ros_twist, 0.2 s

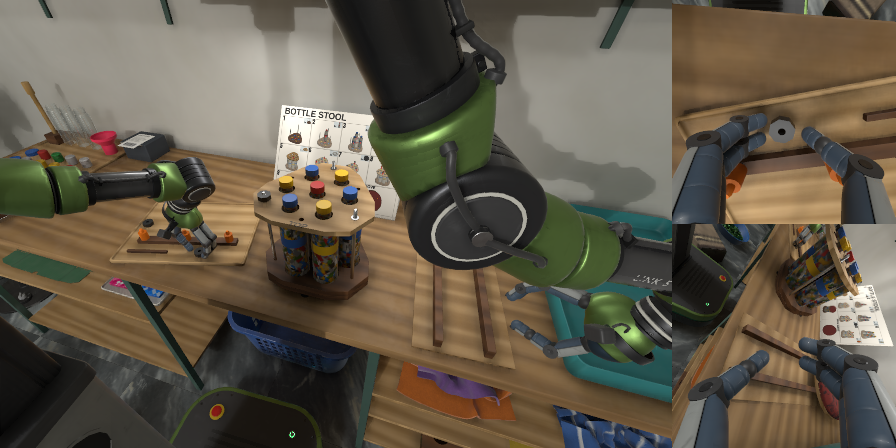R 231 -566 178, 41 74 -54, 63 19 75, 32, tips 0 -25 145, 12 24 147, -12 24 147. L 353 154 28, 0 -3 -100, 7 100 -3, 38, tips 0 28 145, 12 -26 146, -12 -27 146. Base. Camera -124 -343 604, 74 18 -64, 24 -97 0

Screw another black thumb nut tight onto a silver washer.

right_twist: {linear: {x: 0.000, y: 0.000, z: 0.000}, angular: {x: 0.00, y: 0.00, z: 0.00}}
right_gripper: {position: 0.031}
right_thumb: {thumb_x: 0.000, thumb_y: 0.000, thumb_z: 0.000}
right_index: {index_x: 0.000, index_y: 0.000, index_z: 0.000}
right_middle: {middle_x: 0.000, middle_y: 0.000, middle_z: 0.000}
left_twist: {linear: {x: 0.000, y: -0.001, z: -0.008}, angular: {x: 0.00, y: 0.00, z: 0.00}}
left_gripper: {position: 0.038}
left_thumb: {thumb_x: 0.000, thumb_y: 0.000, thumb_z: 0.000}
left_index: {index_x: 0.000, index_y: 0.000, index_z: 0.000}
left_middle: {middle_x: 0.000, middle_y: 0.000, middle_z: 0.000}
cmd_vel: {linear: {x: 0.000, y: 0.000}, angular: {z: 0.00}}
